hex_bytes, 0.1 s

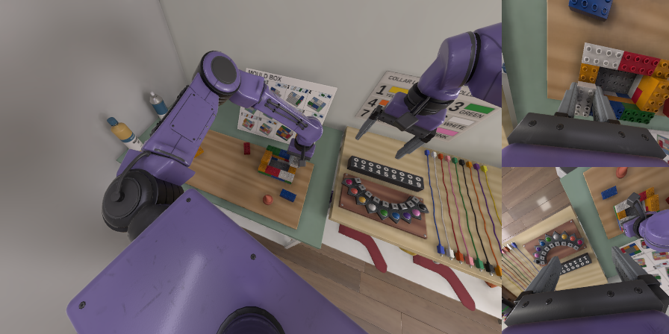R 344 349 283, 0 100 0, -79 0 62, 94. L 196 625 397, 0 100 0, -92 0 38, 31. Base. Head 38 59. Camera 704, 0 86 51, 100 0 0

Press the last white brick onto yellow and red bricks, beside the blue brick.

8008008008008008000007FE80083C80981C800FBE800800800800800
